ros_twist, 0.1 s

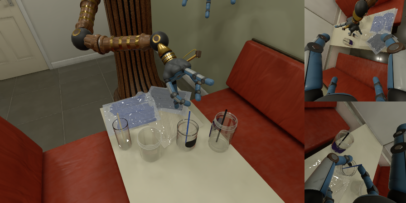R 978 -100 979, 81 12 -57, 15 -99 0, 30, tips 0 -25 179, 143 0 160, 0 25 179, -143 0 160. L 654 167 1232, 58 -43 -69, -64 -77 -6, 195, tips 0 110 179, 110 0 179, 0 -110 179, -110 0 179. Camera 1419 -443 1461, -70 27 -67, 40 91 -5

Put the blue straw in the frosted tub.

right_twist: {linear: {x: -0.061, y: -0.123, z: -0.051}, angular: {x: 0.03, y: 0.06, z: -0.20}}
right_gripper: {position: 0.031}
right_thumb: {thumb_x: 0.000, thumb_y: 0.000, thumb_z: 0.000}
right_index: {index_x: 0.000, index_y: 0.000, index_z: 0.000}
right_middle: {middle_x: 0.000, middle_y: 0.000, middle_z: 0.000}
right_ring: {ring_x: 0.000, ring_y: 0.000, ring_z: 0.000}
left_twist: {linear: {x: 0.000, y: -0.001, z: 0.000}, angular: {x: 0.00, y: 0.00, z: 0.00}}
left_gripper: {position: 0.195}
left_thumb: {thumb_x: 0.000, thumb_y: 0.000, thumb_z: 0.000}
left_index: {index_x: 0.000, index_y: 0.000, index_z: 0.000}
left_middle: {middle_x: 0.000, middle_y: 0.000, middle_z: 0.000}
left_ring: {ring_x: 0.000, ring_y: 0.000, ring_z: 0.000}
